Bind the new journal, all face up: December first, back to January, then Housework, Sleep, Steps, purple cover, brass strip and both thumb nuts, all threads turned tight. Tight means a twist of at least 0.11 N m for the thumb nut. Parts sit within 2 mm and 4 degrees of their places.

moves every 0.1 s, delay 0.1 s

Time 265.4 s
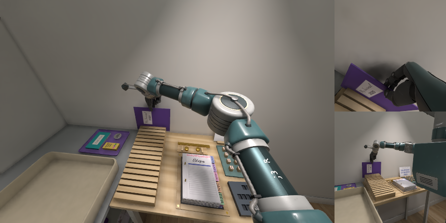C533 R476586390500600503511496599000t515540624i524552626m506553625r490540563l479539557e541543313

Ri497488495r500500497
Rl501501498
Ri496488495r500500497l500500498
hold
R500497498r500501497l500500498
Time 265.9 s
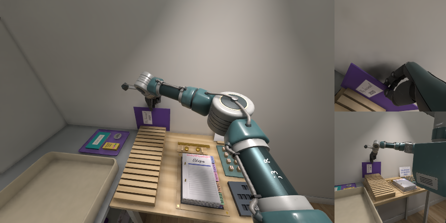C533 R476586390500600504511496599000t515540624i524553626m506553625r491540559l479540554e541543313

R500486497499500500500e497491498
R500471496
R503456492498500500500r499501499l500501499
R509451487496501502500
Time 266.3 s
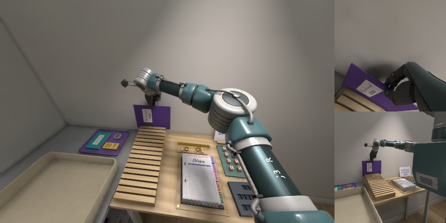C533 R476578389500600502511497599000t515540624i524553626m506553625r491541557l479541552e541537312

R521461480491507510500
R533479474486513519500r500501499l500501499e542496495
R543498467483516523500e560509494
R547510462483517522500e568518490
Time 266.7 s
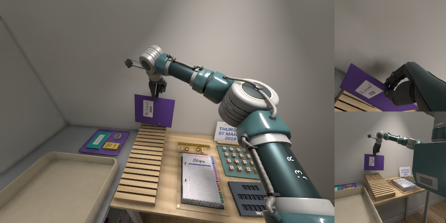C533 R486565380482598489522515596000t515540624i524552626m506553625r490542556l478542551e558534310

R548519460483516520500e568524485
R547524460483516519500
R546528461483516519500
R546531463482517520500
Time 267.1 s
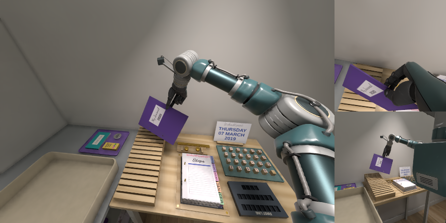C533 R505572364451583476535545583000t515540624i524552626m506553625r490542556l478542551e585546301

R546532464481518520500
R547533463481519521500
R546533462481519520500e550527446
R546533462481519519500
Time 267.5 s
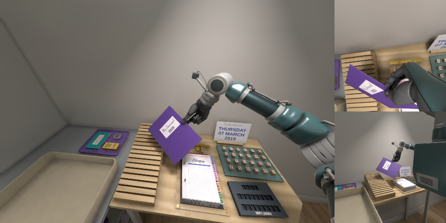C533 R523584348422558475536574557000t515540624i524552626m506553625r490542556l478542551e607559282

R543532461482519518500
R542533460483518517500
R540533459485517516500
R538533460486517515500
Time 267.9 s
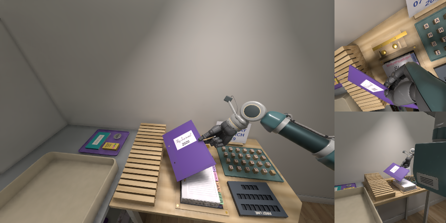C533 R541597333405530487526593527000t515540624i524552626m506553624r490542556l478542551e621565255

R531532464487516513500
R524530470488515512500
R513525480490512510500
R506518488492509507500
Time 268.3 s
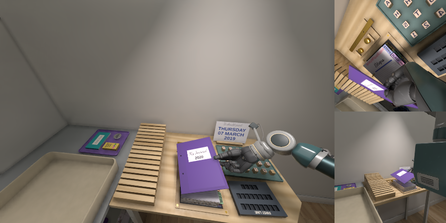C533 R553610320401509508509600503000t515540624i524552626m506553624r490542556l478542551e624562237

R501510495496505504500
hold
hold
hold
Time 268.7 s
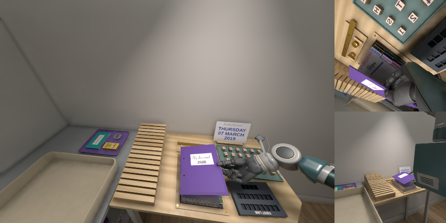C533 R554613319401506513505600499000t515539624i524552626m506553624r490542556l478542551e624562236

R500509499499500502500
R501519498498500503500
R502523498499501503500
R502519498
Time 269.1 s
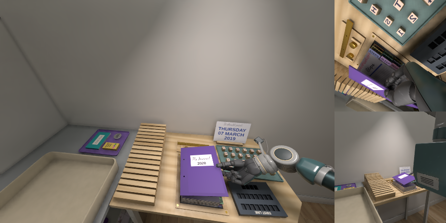C533 R555619319401502513502600497000t515539624i524552625m506553624r490542556l478542551e624563237

R502512499
R502506499t503523490m499492496r500501500
R502503499
R502502498
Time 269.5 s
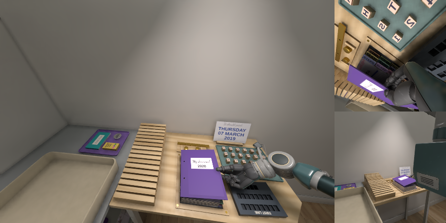C533 R556623319401502513502600498000t515540624i524552626m506553624r490543556l478542551e624564238

hold
R500500499
hold
hold
R499499499499500494500
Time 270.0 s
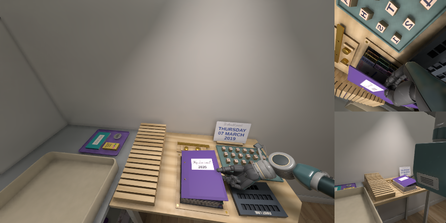C533 R556624318401502513502600498000t515540624i524552626m506553625r490543556l478542551e624564238

R499500499499500488500
R499500499499502488500
R498501499499504491500
R498501499498504492500
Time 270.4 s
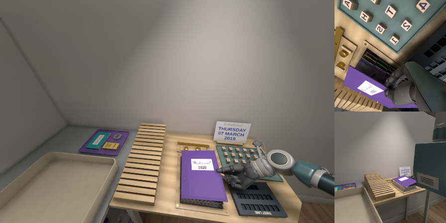C533 R556624318402516515516599496000t515540624i524552626m506553625r490543556l478542551e624563237

R498501499498503492500
R498500499499502495500
R498500499500501498500
hold
